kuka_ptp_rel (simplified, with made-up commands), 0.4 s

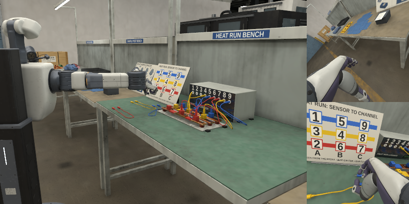R joints 82 92 -83 99 47 -67 106, 514 -646 905, 45 2 -89, 15 -99 6, 6, tips 18 32 107, 18 63 108, 6 43 74, -10 40 66, -22 39 60. L joints 88 36 -65 105 60 -97 60, 582 128 1003, 0 0 -100, -100 0 0, 96, tips 15 12 123, 21 -106 124, 4 -106 125, -13 -107 122, -28 -104 102. Torso joints 572. Base. Camera -1149 -610 1252, 97 -3 -23, -3 -100 0

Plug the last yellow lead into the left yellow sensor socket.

R: PTP_REL {A1 -2.44, A2 -6.65, A3 0.86, A4 0.10, A5 5.43, A6 9.43, A7 -10.47}
R: GRIP(5.9)
